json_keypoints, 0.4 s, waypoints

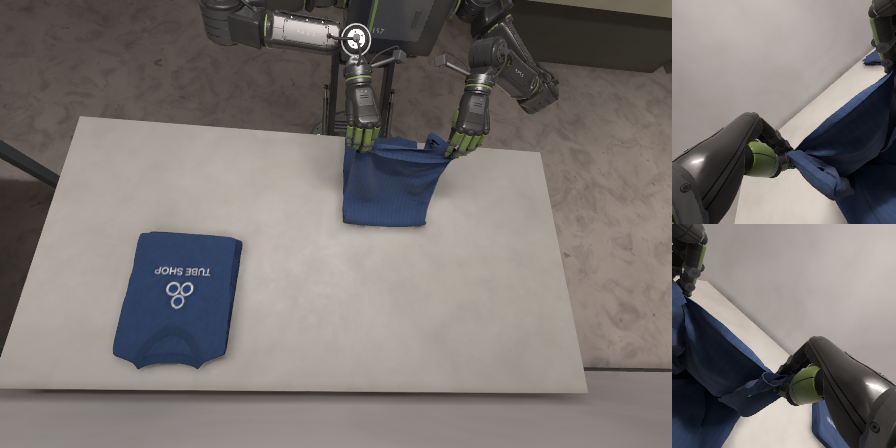R 490 -95 1071, 37 7 -93, 91 18 37, 1, tips 15 35 125, 20 52 126, 4 52 128, -13 47 122, -27 49 110. L 492 120 1073, 36 -5 -93, -92 16 -37, 1, tips 15 -38 126, 21 -54 127, 4 -53 127, -13 -47 122, -27 -49 110. Base. Camera 915 -236 1740, -31 9 -95, 0 100 10
{"right": {"points": [446.0, -103.5, 1182.8, 480.2, -97.0, 1067.5, 499.6, -93.2, 1075.4], "thumb": [14.7, 35.5, 125.2], "index": [20.3, 51.9, 126.1], "middle": [3.9, 51.6, 127.6], "ring": [-13.0, 47.3, 121.7], "little": [-27.2, 49.0, 109.6]}, "left": {"points": [448.9, 126.4, 1185.0, 482.9, 121.9, 1069.5, 502.1, 118.5, 1077.2], "thumb": [15.4, -37.5, 125.8], "index": [21.0, -53.5, 126.5], "middle": [4.2, -53.4, 127.2], "ring": [-12.7, -46.9, 122.0], "little": [-27.3, -49.2, 109.6]}, "base": [0.0, 0.0, 0.000]}

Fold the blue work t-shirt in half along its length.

{"right": {"points": [470.1, -102.4, 1182.6, 504.9, -95.7, 1067.5, 523.1, -92.1, 1075.0], "thumb": [17.0, 58.8, 116.6], "index": [19.5, 37.3, 120.9], "middle": [4.1, 40.6, 122.2], "ring": [-13.0, 47.8, 121.6], "little": [-27.1, 49.4, 109.6]}, "left": {"points": [473.0, 127.1, 1184.4, 507.4, 122.5, 1069.1, 525.7, 119.3, 1076.5], "thumb": [17.4, -62.9, 115.9], "index": [19.6, -37.9, 120.3], "middle": [4.5, -44.3, 122.8], "ring": [-12.7, -47.6, 122.0], "little": [-27.1, -49.6, 109.6]}, "base": [-22.6, 0.1, 0.002]}
